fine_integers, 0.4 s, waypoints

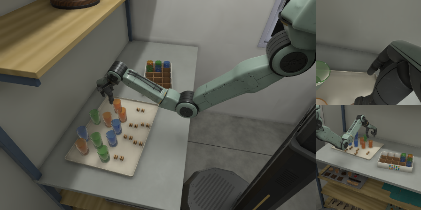R 739 299 117, 2 0 -100, 100 -5 2, 37, tips 20 17 149, 19 94 150, 8 53 89, -13 48 80. Base. Camera -2 673 817, 50 -52 -69, -72 -70 1
73905,29911,11661,22602,21606,238,3691,2000,1744,14904,1949,9423,15039,766,5266,8908,-1328,4829,7975,0,0,0

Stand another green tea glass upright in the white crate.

72803,40024,11433,22590,21624,305,3663,2004,1700,14902,1944,9382,15037,740,5289,8909,-1327,4829,7986,-7,0,2
